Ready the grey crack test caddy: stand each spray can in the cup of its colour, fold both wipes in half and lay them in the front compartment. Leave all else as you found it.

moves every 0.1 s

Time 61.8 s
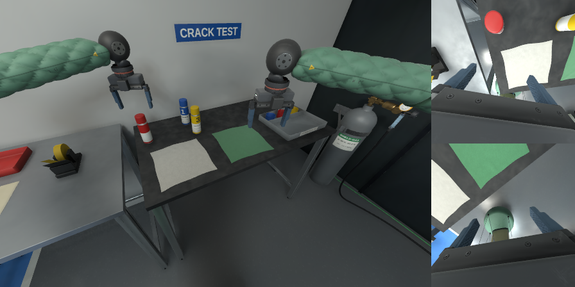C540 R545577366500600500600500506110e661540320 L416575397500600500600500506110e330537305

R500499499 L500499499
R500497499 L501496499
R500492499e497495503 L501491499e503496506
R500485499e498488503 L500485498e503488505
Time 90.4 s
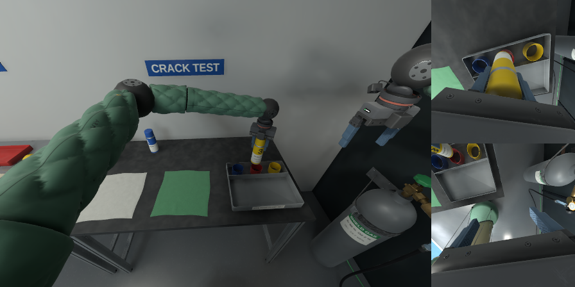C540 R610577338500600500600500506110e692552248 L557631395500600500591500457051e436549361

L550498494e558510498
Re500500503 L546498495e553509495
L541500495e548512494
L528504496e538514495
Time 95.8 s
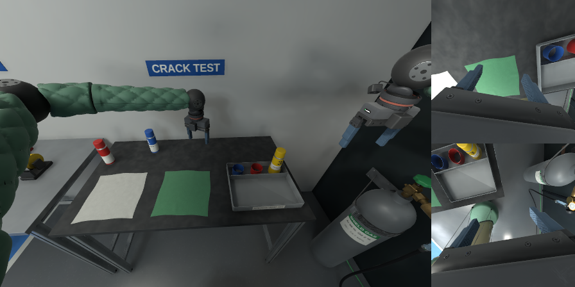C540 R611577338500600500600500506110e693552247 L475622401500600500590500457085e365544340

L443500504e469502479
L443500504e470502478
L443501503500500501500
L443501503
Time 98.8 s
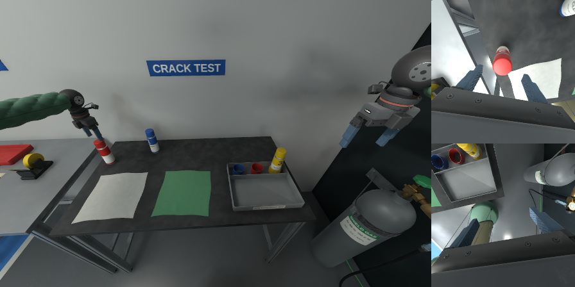C540 R612577339500600500600500506110e694552247 L337627413500600500590500457085e318550288

L502499499
hold
hold
hold
L499506500
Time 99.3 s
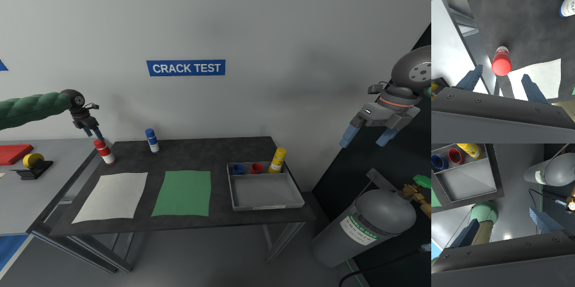C540 R612577339500600500600500506110e694552247 L338627413500600500590500457085e318551289

L498515500e506504512
Re499500507 L499526500e506507512
L499532501e506512511
L499534500e506513512
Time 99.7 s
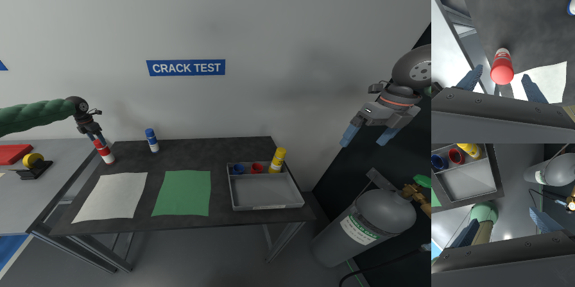C540 R612577339500600500600500506110e694552247 L337637413500600500590500457085e319553291

L499532499e507514512
L500523499e506512511
L501517498e505509508
L501508499e505504508
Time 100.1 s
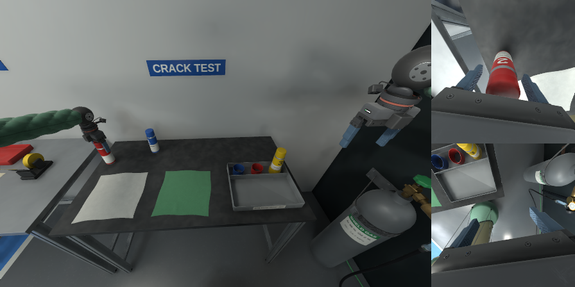C540 R612577339500600500600500506110e694552247 L337649413500600500590500457085e320557292

Le505502508
Re499498507
Le504502507
hold
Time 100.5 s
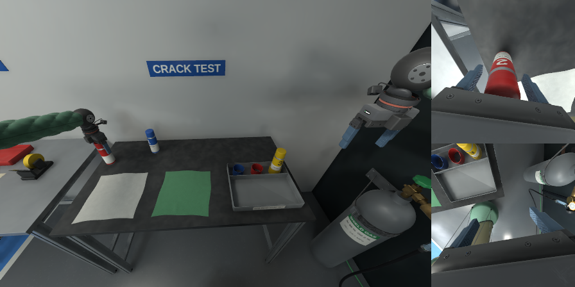C540 R612578339500600500600500506110e694553247 L337650413500600500590500457085e320558293

hold
L500499498500500500460
L500499498500500500460
L500498499500500500460
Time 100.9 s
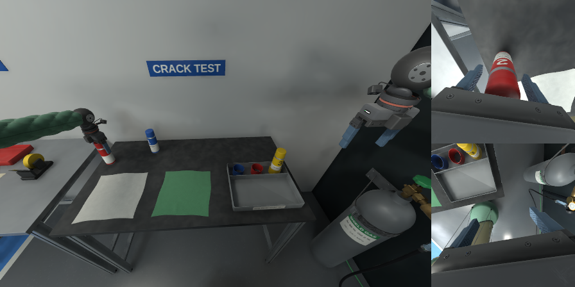C540 R612577339500600500600500506110e694553247 L337650413500600500590500457079e320557293

L500499499500500500460
L500499499500500500460
L500499499500500500490
L500499499500500500490
L500499499500500500490
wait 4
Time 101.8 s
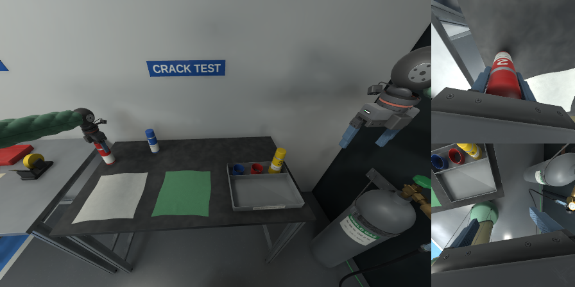C540 R612577339500600500600500506110e694552247 L337650414500600500590500457051e320558293

L500490498
L501480498
L504466499
L511456498
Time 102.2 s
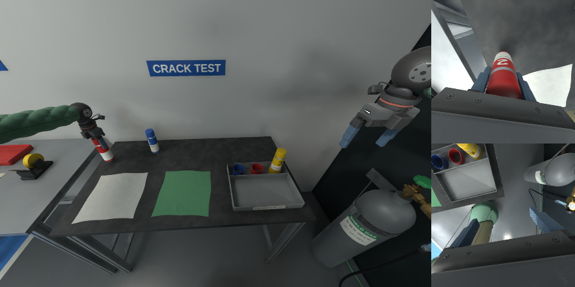C540 R612577339500600500600500506110e694552247 L338643413500600500590500457051e320555291

L527460496e503487505
L543473495e505490508
L553486495e508495514
L555494495e509497515
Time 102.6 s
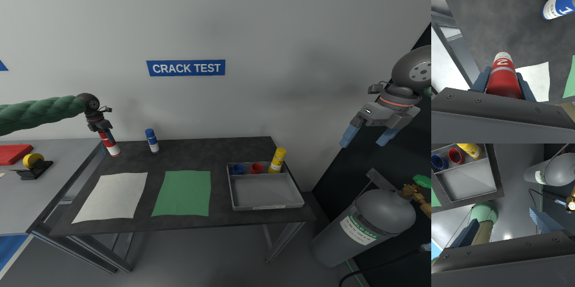C540 R612577339500600500600500506110e694552248 L357631412499600500590501457051e320550292

L556499494e510500517
L557498493e512499520
L554497493e513497521
L556498493e514500522
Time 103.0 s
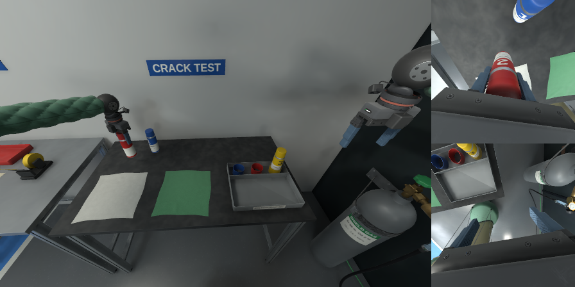C540 R612577339500600500600500506110e694552247 L378631409499600500590501457051e323549297

L557497494e517500526
L556498494e517500525
L555498494e518500525
L555499493e521501528
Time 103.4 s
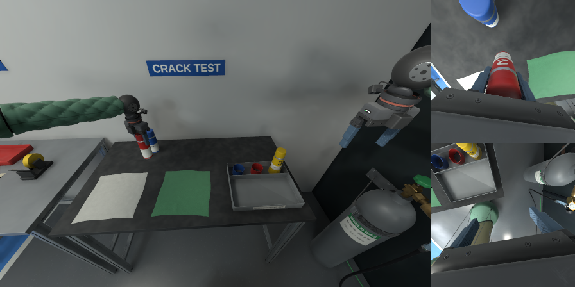C540 R612577339500600500600500506110e694552247 L405631407499600500590501457051e329548307

L555498493e522500528
L556497493501500499500e525500530
L554499493e526500529
L554498494
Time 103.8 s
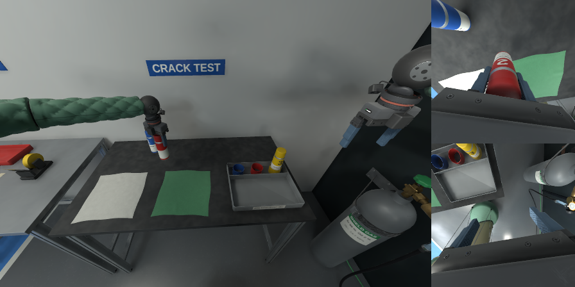C540 R612576339500600500600500506110e694552247 L430630404500600501590500457051e338547317

L555498494
L556497493e532501531
L554498493e535499531
L556498493e537500531
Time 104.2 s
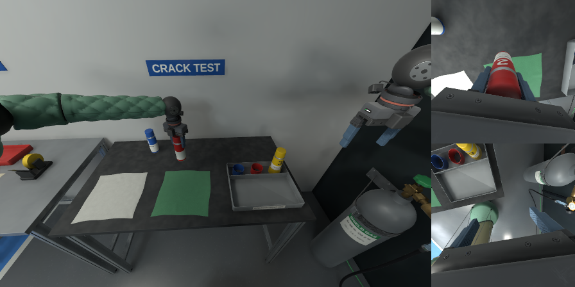C540 R612577338500600500600500506110e693552247 L454630401500600501590500457051e350546329

L554499493e537504529
L553497494e540504529
L555498494e543504529
L555497494e543504527
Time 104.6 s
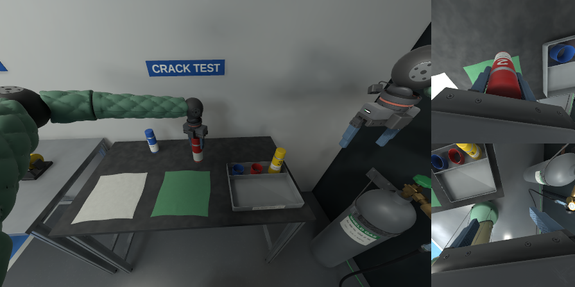C540 R611577338500600500600500506110e693552247 L478631399500600500590500457051e366548341

L554498493e544504525
L555497493e547503524
L555498493e549505523
L554497494e550504521
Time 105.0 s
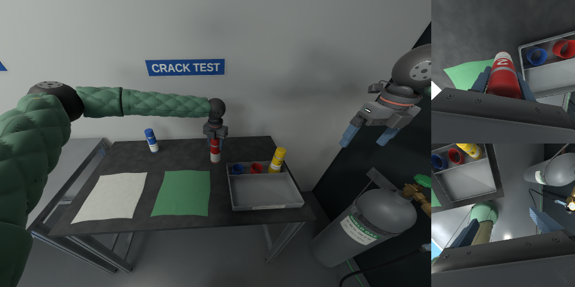C540 R611577338500600500600500506110e693553247 L502631397500600500590500457051e384548350

L555497493e550506519
L554498493e551507517
L555497493e555506516
L555498493e554507513
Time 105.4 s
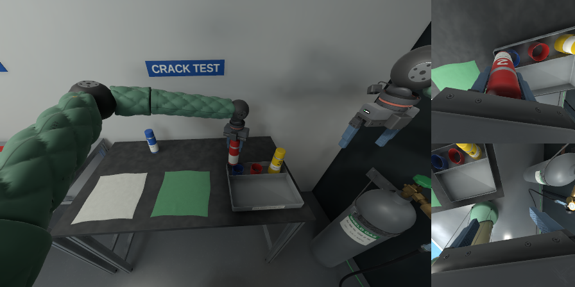C540 R611578338500600500600500506110e693552247 L526631394500600500590500457051e404549357

Re499502505 L554498493e555507511
L553498493e556508509
L551496494e552505506
L546501494e549511504
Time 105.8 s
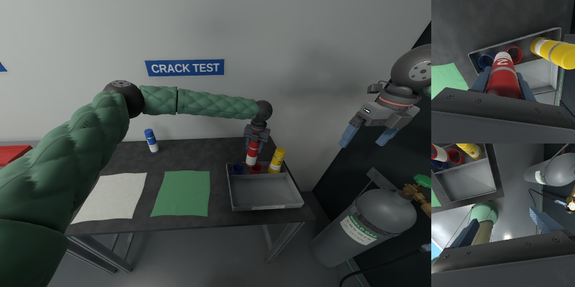C540 R611577338500600500600500506110e692552247 L546631392500600500590500457051e426550361

L532503496e537511502
L519506496e526512501
L507505498e514508500
hold
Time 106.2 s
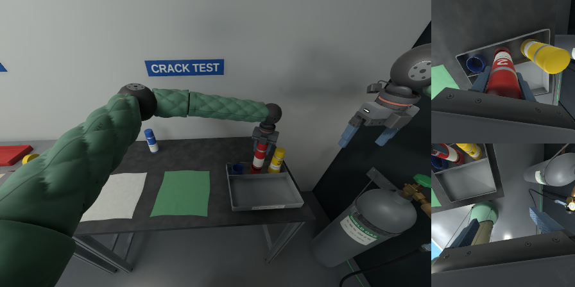C540 R610577338500600500600500506110e692552248 L556634391500600501590500457051e435552361

hold
hold
hold
hold
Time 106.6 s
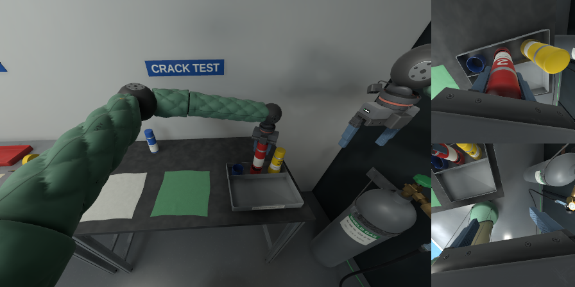C540 R610577338500600500600500506110e692552248 L556634391500600501590500457051e435552361

hold
L498498499
hold
L498497498
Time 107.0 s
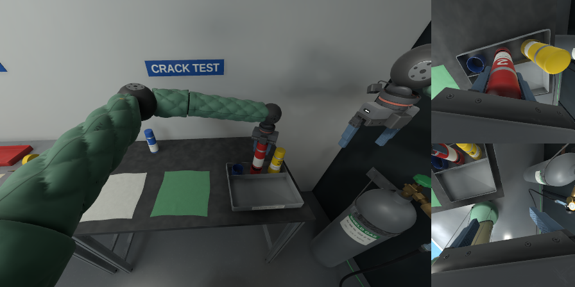C540 R610577338500600500600500506110e692552248 L556634391500600501590500457051e435552361

hold
hold
L499503499
L498509499
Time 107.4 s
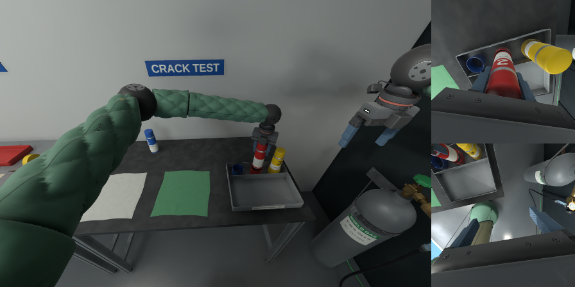C540 R610577338500600500600500506110e692552248 L556635391500600501590500457051e435553361

L498513498
L498513499
L499514499
L499513499
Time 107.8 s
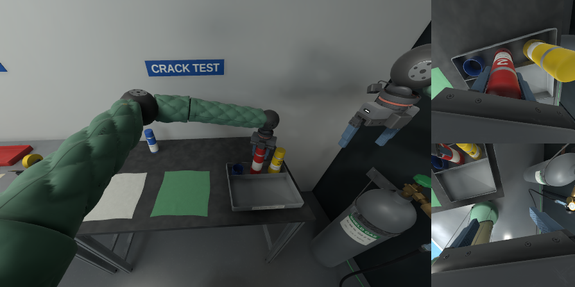C540 R610577338500600500600500506110e692552248 L556642391500600501590500457051e435557361

L499513498
L499511499e510511500
L499508499e510508500
L499505499e509508500
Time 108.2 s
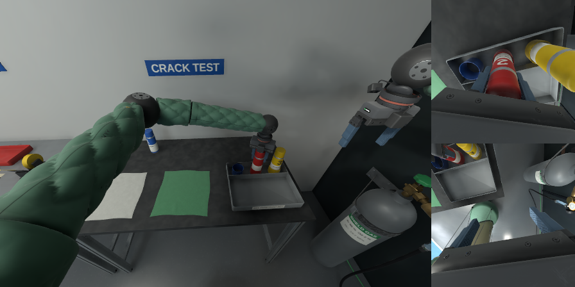C540 R610577338500600500600500506110e692552248 L556647391500600501590500457051e436560361

Le508507500
L499500498
hold
hold
L499498499499500500534
